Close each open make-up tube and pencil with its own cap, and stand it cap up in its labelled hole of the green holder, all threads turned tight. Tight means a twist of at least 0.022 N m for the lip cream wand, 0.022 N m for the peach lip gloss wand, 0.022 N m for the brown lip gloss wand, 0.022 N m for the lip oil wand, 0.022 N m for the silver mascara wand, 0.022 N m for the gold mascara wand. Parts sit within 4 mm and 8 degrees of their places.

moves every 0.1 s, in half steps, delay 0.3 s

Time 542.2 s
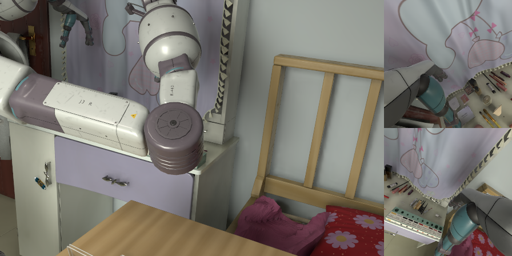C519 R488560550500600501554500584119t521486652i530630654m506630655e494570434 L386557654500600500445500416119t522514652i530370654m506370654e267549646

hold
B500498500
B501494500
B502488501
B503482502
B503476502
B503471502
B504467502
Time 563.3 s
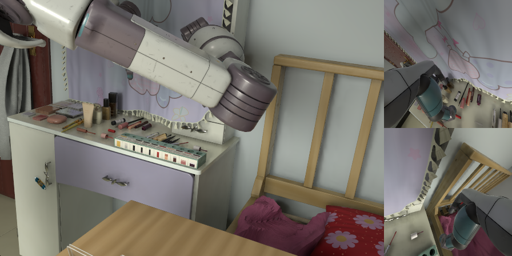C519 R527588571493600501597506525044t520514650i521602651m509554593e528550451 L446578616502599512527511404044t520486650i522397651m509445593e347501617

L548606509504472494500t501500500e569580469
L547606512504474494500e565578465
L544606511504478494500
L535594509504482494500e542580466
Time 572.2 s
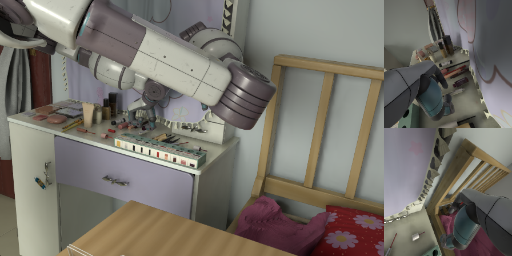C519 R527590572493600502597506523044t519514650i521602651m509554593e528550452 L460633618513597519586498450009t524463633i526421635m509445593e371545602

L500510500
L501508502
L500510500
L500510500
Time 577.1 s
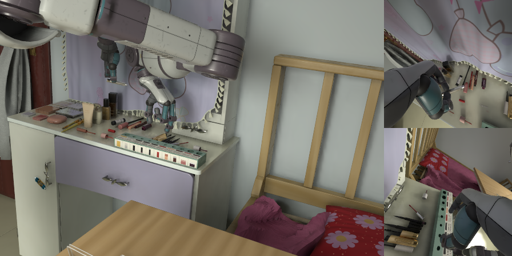C519 R476612580491599505569510428044t519514650i521602651m509554593e518536500 L428588621509597476524474406000t524456633i527430636m509444579e318514618

R466530605504464500500e437472580 L460506529481534487500
R475534592504468500500e445502557 L462514532480534485500
R484538566504476500500e457516537 L465522535480534485500
R494532536504486500500e477516517 L465534535482534484500
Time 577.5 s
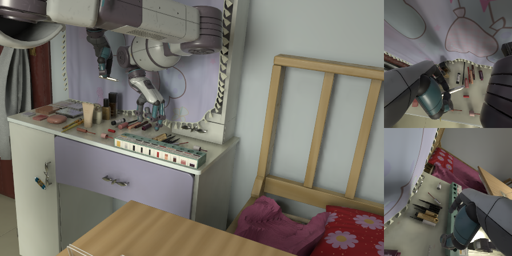C519 R467618600491599506575511435044t519514650i521602651m509554593e507524522 L419586625507592461498461408000t524456633i527430636m509444579e301512616

R498522514 L466538537481532482500
L467550539480532480500
L468556541480530480500
L470560542483528481500
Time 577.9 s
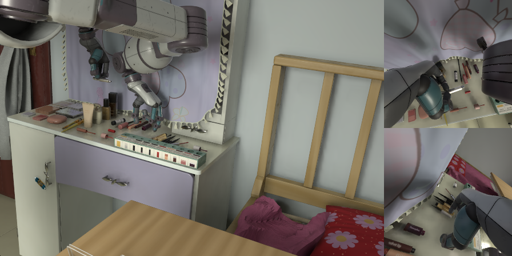C519 R464624612490599506584512447044t519514650i521602651m509554593e497525531 L412590632506585448472451417000t524456633i527430636m509444579e290515612

L475560537484526483500
L484548527487518486500
L488532518491512491500e505518498
L494514507498506495500
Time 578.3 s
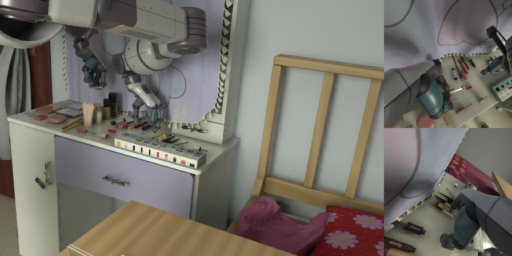C519 R463625612490599507584512447044t519514650i521602651m509554593e497526531 L406601639504577436450447432000t524456633i527430636m509444579e286522610

hold
R500500500
hold
hold
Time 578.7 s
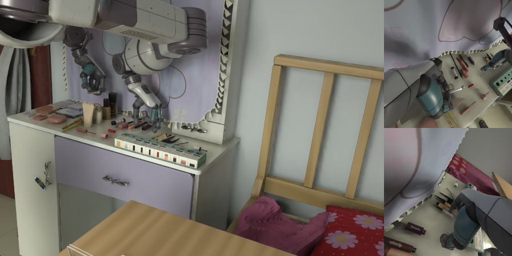C519 R463625612490599507584512447044t519514650i521602651m509554593e497526531 L404607642503573432441447439000t524456633i527430636m509444579e288527610

R502502499
R503504497
R503508497500502500500 L500500500
R501508497
R500508500
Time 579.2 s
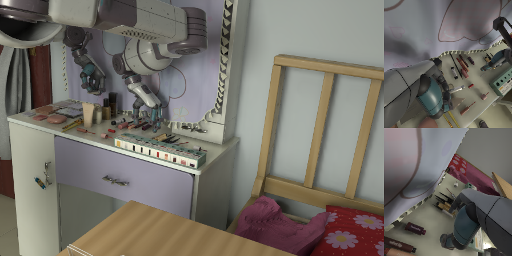C519 R463625612490599507584512447044t519514650i521602651m509554593e497526531 L404607642504574432441447439000t524456633i527430636m509444579e288527609

R500508500
R500510500
R500510500
R500508500
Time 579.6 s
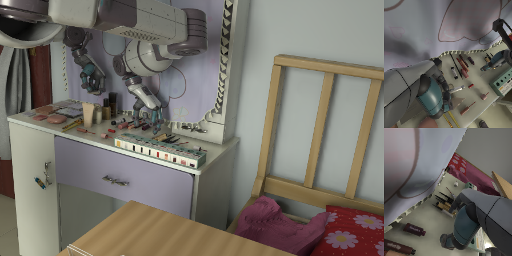C519 R464626611490599507583512446044t519514650i521602651m509554593e497527531 L404607642504574432441447439000t524456633i527430636m509444579e288527609

R500506500
R500504500
R500504500
R500506500
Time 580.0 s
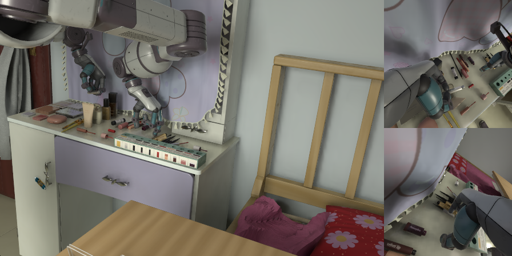C519 R464628611490599507583512446044t519514650i521602651m509554593e496528531 L404607642503574432441447439000t524456633i527430636m509444579e288527609

R500500500
hold
hold
hold
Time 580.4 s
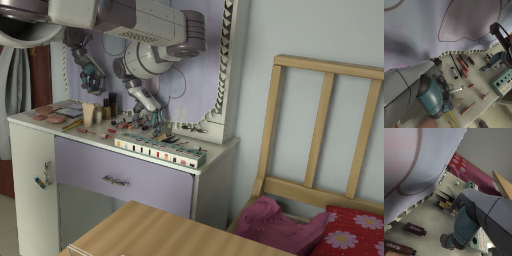C519 R464629611490599507583512446044t519514650i521602651m509554593e496528531 L404607642504574432441447439000t524456633i527430636m509444579e288527609

hold
hold
R496500502
R495502504
